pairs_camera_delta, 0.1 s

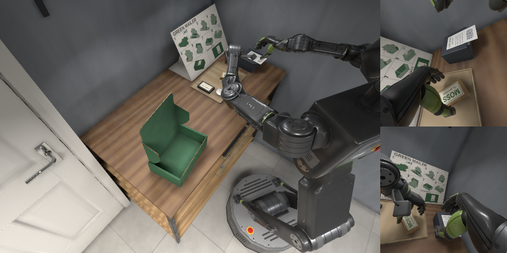R 375 -399 1144, -40 33 86, -34 -92 20, 45, tips 15 17 124, 21 76 125, 4 77 125, -12 77 122, -27 79 109. L 248 -337 1267, -2 58 82, -20 80 -57, 80, tips 15 1 124, 21 -94 125, 4 -95 125, -12 -94 122, -27 -93 108. Base. Camera 1770, 0 -58 -82

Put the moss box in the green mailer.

R: position x=+0 y=+0 z=+0 grip=+1 thumb thumb_x=+0 thumb_y=+0 thumb_z=+0 index index_x=+0 index_y=+0 index_z=+0 middle middle_x=+0 middle_y=+0 middle_z=+0 ring ring_x=+0 ring_y=+0 ring_z=+0 | L: position x=+0 y=+0 z=+0 rotation rx=+0.0 ry=+0.0 rz=-0.1 thumb thumb_x=+0 thumb_y=+0 thumb_z=+0 index index_x=+0 index_y=+0 index_z=+0 middle middle_x=+0 middle_y=+0 middle_z=+0 ring ring_x=+0 ring_y=+0 ring_z=+0 little little_x=+0 little_y=-2 little_z=+0 | base forward=+0 left=+0 turn_left=+0.0
